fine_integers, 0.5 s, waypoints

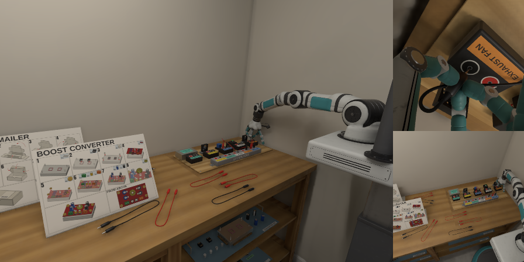R 806 -285 62, 20 -5 -98, 26 97 0, 10, tips 0 -13 132, 101 -33 138, 7 10 132, -8 11 133, -102 -33 138. Base. Camera -198 1065 570, 75 -59 -28, -61 -79 4
80560,-28460,6173,3842,29064,-413,953,0,-1259,13246,10111,-3321,13817,742,1022,13151,-751,1071,13276,-10163,-3276,13835,0,0,0

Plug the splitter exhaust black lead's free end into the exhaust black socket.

80237,-28039,5726,3826,29107,-493,687,0,-1138,13138,10168,-3320,13746,767,956,13106,-605,845,13098,-10127,-3257,13762,-3,3,-1
